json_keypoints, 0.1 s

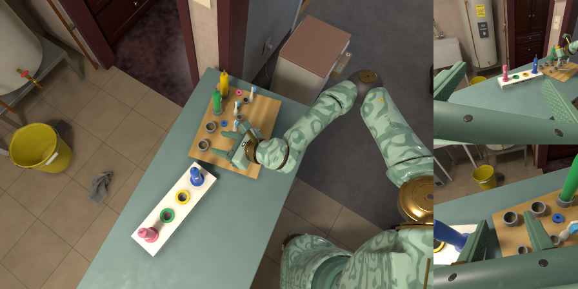R 535 -399 992, 76 -31 -57, -38 -92 -1, 51. L 427 233 1208, 60 -79 -7, -78 -57 -28, 110. Base. Camera 487 -94 1781, 7 -35 -93, -99 -11 -3
{"right": {"points": [443.9, -362.0, 1060.6, 548.9, -366.8, 992.7, 521.8, -432.2, 992.3]}, "left": {"points": [354.7, 328.7, 1216.8, 376.6, 196.6, 1190.4, 477.6, 270.1, 1226.5]}, "base": [0.0, 0.0, 0.000]}

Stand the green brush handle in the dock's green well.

{"right": {"points": [441.2, -413.2, 1064.9, 545.2, -423.6, 996.1, 514.7, -487.5, 996.1]}, "left": {"points": [354.7, 328.7, 1216.8, 376.7, 196.6, 1190.4, 477.6, 270.2, 1226.5]}, "base": [-0.1, 0.0, 0.000]}
